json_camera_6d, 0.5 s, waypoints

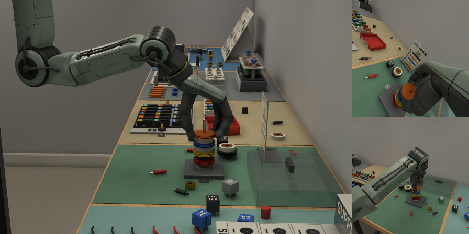R 70 36 1296, 0 96 29, 94 -10 32, 46, tips 20 25 148, 27 90 150, 5 90 150, -16 86 145. Camera 515, 0 -96 -29
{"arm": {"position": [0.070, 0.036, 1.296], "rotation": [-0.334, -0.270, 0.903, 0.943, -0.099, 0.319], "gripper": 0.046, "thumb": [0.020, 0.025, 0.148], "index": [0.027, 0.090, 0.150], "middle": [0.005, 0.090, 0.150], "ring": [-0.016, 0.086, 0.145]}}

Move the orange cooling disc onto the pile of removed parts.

{"arm": {"position": [0.070, 0.000, 1.285], "rotation": [-0.334, -0.270, 0.903, 0.943, -0.099, 0.319], "gripper": 0.031, "thumb": [0.021, 0.042, 0.145], "index": [0.027, 0.079, 0.148], "middle": [0.005, 0.083, 0.149], "ring": [-0.016, 0.085, 0.145]}}
